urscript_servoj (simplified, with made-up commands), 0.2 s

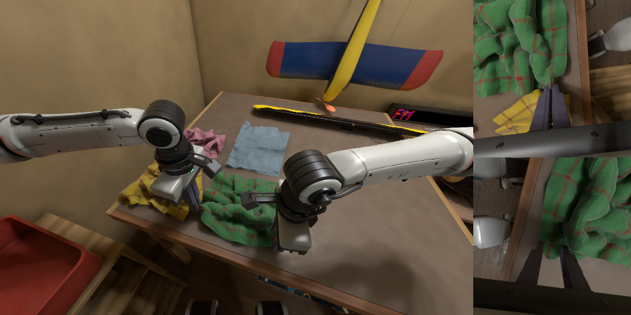R joints 91 35 -98 133 -95 84 16, 293 -103 794, 0 0 -100, 99 -13 0, 31. L joints 90 37 -88 120 90 -91 -24, 366 115 831, 0 -1 -100, -95 30 0, 3. Torso joints 259. Base. Head 0 45. Camera 151 0 1230, 71 0 -71, 0 -100 0
right: servoj([1.5797, 0.6096, -1.7029, 2.3220, -1.6569, 1.4700, 0.2712])
right: rq_move(194)
left: servoj([1.5636, 0.6452, -1.5395, 2.0951, 1.5789, -1.5920, -0.4274])
left: rq_move(249)
set_torso([0.259])
set_base([0.000, 0.000, 0.0000])
set_head([0.0024, 0.7857])

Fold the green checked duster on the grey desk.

right: servoj([1.5733, 0.6109, -1.7111, 2.3213, -1.6684, 1.4668, 0.2724])
right: rq_move(202)
left: servoj([1.5641, 0.6444, -1.5392, 2.0931, 1.5800, -1.5926, -0.4285])
left: rq_move(244)
set_base([0.000, 0.000, 0.0004])
set_head([0.0048, 0.7855])
